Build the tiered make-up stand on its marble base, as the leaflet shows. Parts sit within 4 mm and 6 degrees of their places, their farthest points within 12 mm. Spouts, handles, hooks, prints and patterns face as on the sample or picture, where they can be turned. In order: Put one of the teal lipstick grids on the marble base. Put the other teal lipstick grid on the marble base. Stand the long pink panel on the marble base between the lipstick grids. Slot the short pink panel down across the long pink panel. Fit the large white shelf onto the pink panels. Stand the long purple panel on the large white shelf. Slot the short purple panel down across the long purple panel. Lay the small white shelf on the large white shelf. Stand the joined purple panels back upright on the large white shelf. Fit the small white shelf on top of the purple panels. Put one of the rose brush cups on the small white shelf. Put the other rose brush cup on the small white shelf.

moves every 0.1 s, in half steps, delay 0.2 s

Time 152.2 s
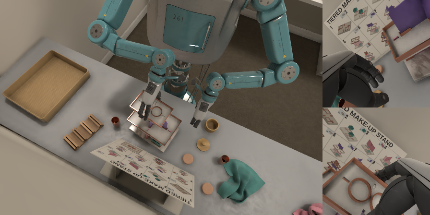C564 R503688343504600496442499418096t515491624i524604625m506602626e453649403 L556720343499600500534501594021t515471625i524435625m507436625e638659375

R499512502 L500510500
L500502500
Rt499522503
hold
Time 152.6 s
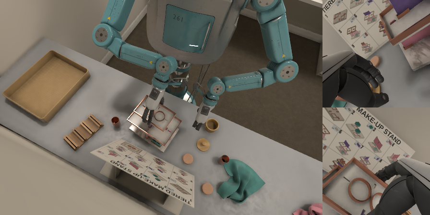C564 R506695342504600495442499418096t515491624i524604625m506602626e456652404 L559728343500600500533500595021t515471625i524435625m507436625e638660377

R499502502498502499500
R499506502500502497500
R500508500
R500510500
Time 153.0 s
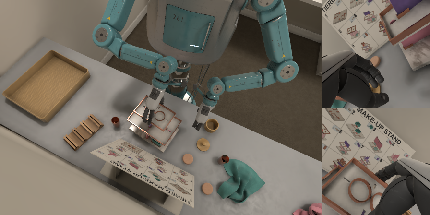C564 R506696342505600495442499419096t514491624i524604625m506602626e456652405 L560728343500600500533500595021t515471625i524435625m507436625e638660377

R500510500t502522503
R500510500
R500512500
R500514500
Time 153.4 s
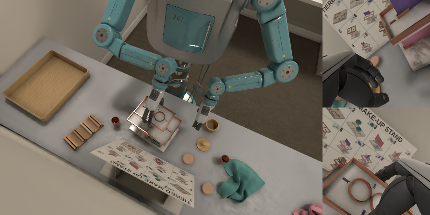C564 R506698342506600495442499419096t514491624i524604625m506602626e456653405 L560728343500600500533500595021t515471625i524435625m507436625e638660377

R500514500
R499512502
R499512502
hold
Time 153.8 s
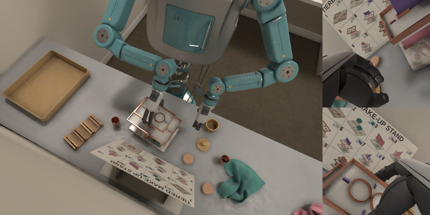C564 R506699342506600495442499419096t514491624i524603625m506602625e456654406 L560728343500600500533500595021t515471625i524435625m507436625e638660377

hold
R500504503t501517504i499495502m500493501
R499500502t500506501i500498500m500498500
R499500502500500500500t500499500i500501500m500501500
Ri500502500m500501500
